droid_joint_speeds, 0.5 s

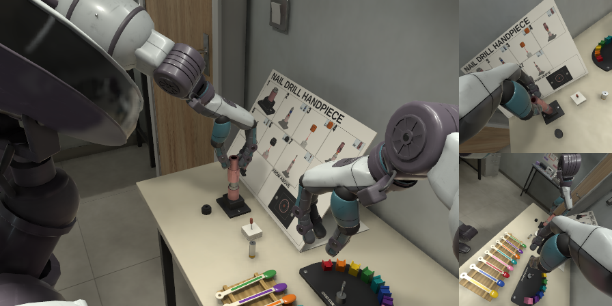R joints 139 55 -86 126 116 -62 -21, 543 -64 196, 1 -1 -100, 0 100 -1, 17, tips 21 39 153, 34 77 155, 9 77 154. L joints 22 126 11 134 77 -37 61, 607 285 140, -2 0 -100, -98 17 1, 16, tips 22 -39 153, 33 -76 155, 9 -75 155. Torso joints 280. Camera 155 -376 628, 48 72 -51, 84 -55 1

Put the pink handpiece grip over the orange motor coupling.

[0.00, 0.00, 0.00, 0.00, 0.00, 0.00, 0.00, 0.85, 0.000, 0.000, 0.000, 0.000, 0.000, 0.000, 0.000, 0.000, 0.000, -0.08, -0.02, 0.01, 0.01, -0.14, 0.00, 0.10, 1.00, 0.000, 0.000, 0.000, 0.000, 0.000, 0.000, 0.000, 0.000, 0.000, 0.000]
